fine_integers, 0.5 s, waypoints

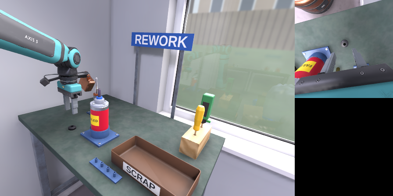R 441 508 880, 0 0 -100, -42 91 0, 50. Camera 415 -178 1168, 49 81 -32, 87 -49 9
44097,50779,87983,-6712,30679,33,4961

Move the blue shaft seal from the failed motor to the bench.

48024,46687,100303,-6710,30690,36,3961
